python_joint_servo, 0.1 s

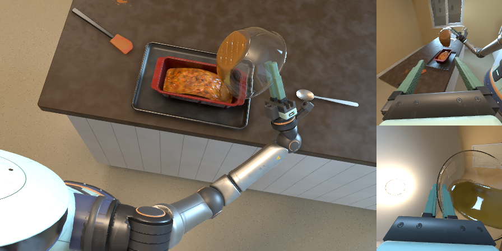R joints 25 25 39 72 -48 73 12, 504 -463 1194, 58 45 68, 49 47 -73, 10. L joints 17 45 31 133 -67 78 -17, 348 201 1234, 44 -88 -16, -90 -44 -3, 80. Torso joints 377. Camera -8 -280 1995, 37 0 -93, 16 -99 6
right.servo_j([0.442, 0.436, 0.686, 1.264, -0.837, 1.278, 0.211])
right.gripper.move(0.010)
left.servo_j([0.304, 0.782, 0.542, 2.313, -1.165, 1.367, -0.291])
left.gripper.move(0.080)
torso.move(0.377)

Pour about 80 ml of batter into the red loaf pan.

right.servo_j([0.446, 0.431, 0.676, 1.294, -0.846, 1.268, 0.209])
right.gripper.move(0.000)
left.servo_j([0.303, 0.782, 0.546, 2.314, -1.163, 1.369, -0.290])
